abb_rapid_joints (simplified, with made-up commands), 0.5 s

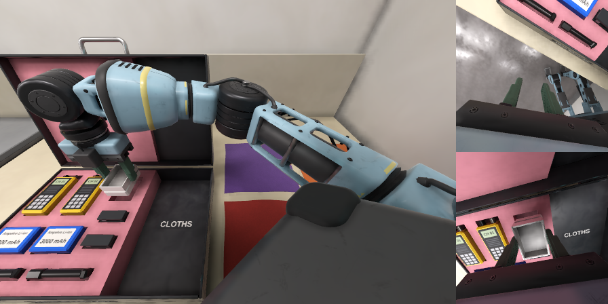R joints 126 7 -83 69 92 -98 103, 573 -1 116, -1 1 -100, -64 -77 0, 53. L joints 126 66 -70 130 107 -107 42, 379 289 164, 1 0 -100, -42 -91 0, 40. Torso joints 338. Base. Head -40 42. Camera 201 -53 425, 57 -48 -67, -64 -77 0
T_ROB_R: MoveAbsJ [126.4,6.5,-83.5,69.1,92.4,-97.8,102.5], v10, fine, tool0;
T_ROB_R: g_MoveTo 53.4;
T_ROB_L: MoveAbsJ [126.5,65.9,-69.9,129.7,107.2,-107.0,41.8], v10, fine, tool0;
T_ROB_L: g_MoveTo 39.7;
Set_torso [337.6];
Set_base [0.0,0.0,0.0];
Set_head [-40.0,42.0];

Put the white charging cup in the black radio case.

T_ROB_R: MoveAbsJ [125.8,5.5,-83.9,67.3,91.2,-96.8,101.8], v30, fine, tool0;
T_ROB_R: g_MoveTo 48.5;
T_ROB_L: MoveAbsJ [126.5,65.9,-69.8,129.7,107.2,-107.0,41.8], v10, fine, tool0;
Set_base [0.0,0.1,0.0];
Set_head [-39.8,42.0];
